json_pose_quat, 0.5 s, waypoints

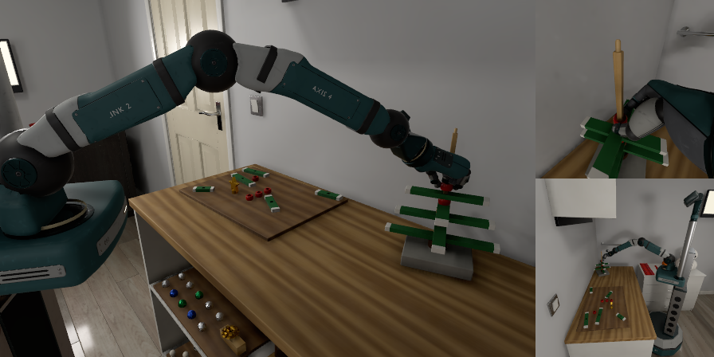R 875 63 1018, 40 50 -77, 78 -62 0, 10, tips 15 29 124, 15 65 125, 7 45 63. Base. Camera 367 -597 1322, 13 93 -35, 99 -15 -4
{"arm": {"position": [0.875, 0.063, 1.018], "rotation": [0.149, -0.848, -0.407, -0.305], "gripper": 0.010, "thumb": [0.015, 0.029, 0.124], "index": [0.015, 0.065, 0.125], "middle": [0.007, 0.045, 0.063]}, "base": [0.000, 0.000, 0.000]}

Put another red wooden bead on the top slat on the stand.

{"arm": {"position": [0.875, 0.063, 1.011], "rotation": [0.149, -0.847, -0.408, -0.306], "gripper": 0.018, "thumb": [0.014, 0.023, 0.124], "index": [0.015, 0.071, 0.125]}}
